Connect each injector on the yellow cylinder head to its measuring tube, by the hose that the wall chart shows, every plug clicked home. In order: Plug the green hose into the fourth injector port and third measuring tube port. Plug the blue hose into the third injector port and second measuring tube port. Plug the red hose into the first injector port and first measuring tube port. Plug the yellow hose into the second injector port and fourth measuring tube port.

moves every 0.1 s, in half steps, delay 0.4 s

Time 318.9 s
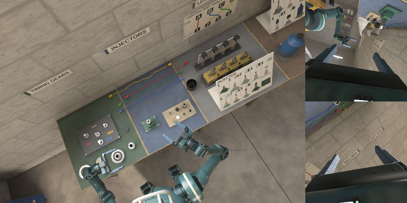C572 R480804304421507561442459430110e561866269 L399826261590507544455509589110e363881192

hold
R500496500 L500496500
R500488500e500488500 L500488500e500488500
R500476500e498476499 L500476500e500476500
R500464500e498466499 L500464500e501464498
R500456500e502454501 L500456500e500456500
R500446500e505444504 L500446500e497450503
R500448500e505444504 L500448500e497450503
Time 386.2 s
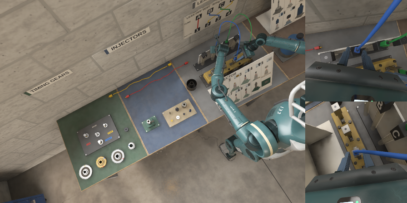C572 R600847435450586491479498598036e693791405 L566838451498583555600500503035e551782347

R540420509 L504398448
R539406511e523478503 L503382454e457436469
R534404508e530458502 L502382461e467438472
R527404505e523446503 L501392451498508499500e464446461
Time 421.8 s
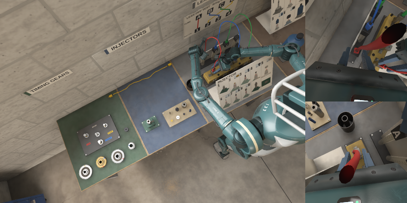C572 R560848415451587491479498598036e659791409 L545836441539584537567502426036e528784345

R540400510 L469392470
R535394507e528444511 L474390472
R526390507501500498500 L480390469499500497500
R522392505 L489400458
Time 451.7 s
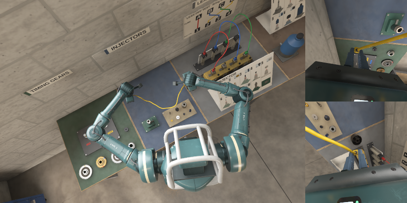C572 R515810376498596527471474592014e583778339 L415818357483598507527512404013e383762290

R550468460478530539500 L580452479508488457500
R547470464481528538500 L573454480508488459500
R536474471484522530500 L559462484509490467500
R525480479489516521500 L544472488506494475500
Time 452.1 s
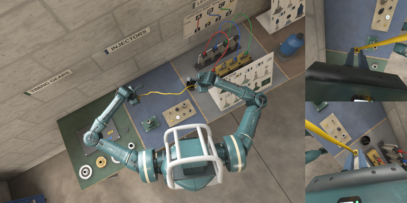C572 R525803367474595516499483598014e601781331 L433808351514598514539508408013e379763284

R514490490494508511500 L523484495
R505498497497502504500 L506494499501500494500e499492494
Le499490494
hold
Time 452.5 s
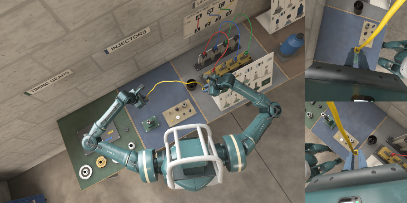C572 R535796359453587512522498598014e617784319 L448798347539589522548501412013e377764279

hold
L500502502
hold
hold
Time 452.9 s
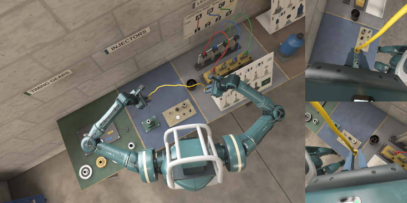C572 R536795358449585512525502597014e619784316 L451796346545586523548499413013e377763277

hold
hold
hold
hold
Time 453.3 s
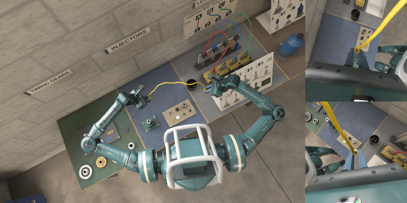C572 R536795358449585512525502597014e619784316 L451796346545586523548499413013e377763277

hold
B500497501
B500493502
B500488503
B499484505
B499481506
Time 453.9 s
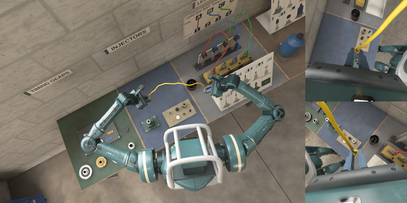C572 R536795358449585512525501597014e619784316 L451796346545586523548499413013e377763278

B499477507
B500474508
B500470509
B500468510
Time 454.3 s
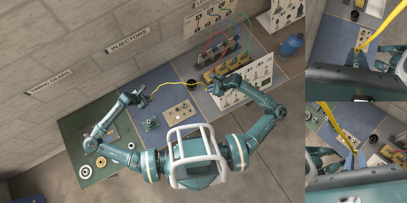C572 R540795358449585511524501597014e623784318 L454796346544586524549499413013e381763277

B499465510
B499464511
B499462511
B500461512
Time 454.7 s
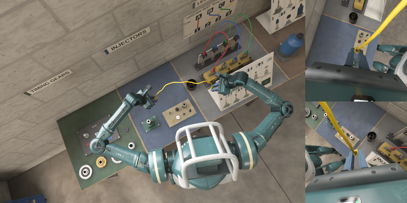C572 R547795360449585510522501598014e632784321 L462796346544586525551499414013e391763275

B499460512
B499460512
B499460512
B500461512
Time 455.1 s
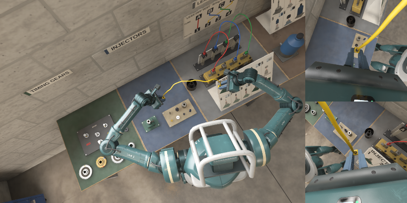C572 R559795363448585509519501598014e644784327 L474796346543586526554499416013e405763273

L500500500 B500463511
B499464511
B499466510
B499469509
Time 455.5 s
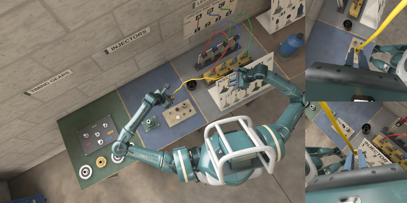C572 R571795367448585507515501599014e658784334 L487796347542586528557499418013e420763271

B500471509
B500474508
B500478507
B499482505
